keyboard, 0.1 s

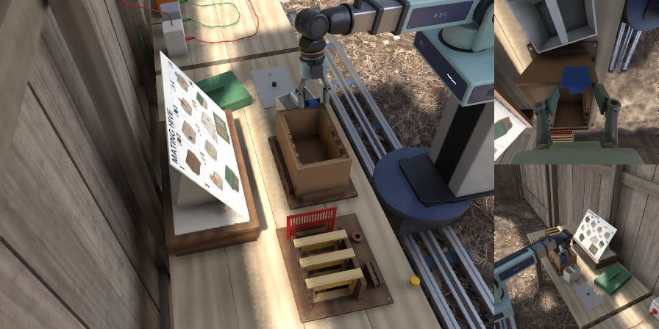R 141 824 960, 5 97 -22, 98 -1 19, 62. Camera 987, -5 75 66, 100 7 0

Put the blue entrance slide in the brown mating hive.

> f1 s1 i3 j1
